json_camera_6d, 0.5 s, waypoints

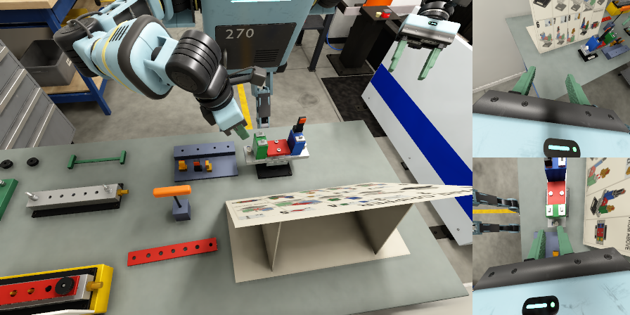R 12 -66 529, 38 40 84, 33 79 -52, 24. L 437 -221 574, -36 92 12, -89 -38 25, 60. Base. Camera 566, 2 -57 -82
{"right": {"position": [0.012, -0.066, 0.529], "rotation": [0.864, -0.476, -0.166, 0.333, 0.786, -0.522], "gripper": 0.024}, "left": {"position": [0.437, -0.221, 0.574], "rotation": [-0.280, 0.015, -0.960, -0.889, -0.383, 0.253], "gripper": 0.060}, "base": [0.000, 0.000, 0.000]}

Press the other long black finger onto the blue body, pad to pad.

{"right": {"position": [-0.057, -0.034, 0.543], "rotation": [0.431, -0.882, 0.191, 0.893, 0.386, -0.232], "gripper": 0.024}, "left": {"position": [0.437, -0.221, 0.575], "rotation": [-0.281, 0.015, -0.960, -0.888, -0.384, 0.253], "gripper": 0.060}, "base": [0.000, 0.000, 0.000]}
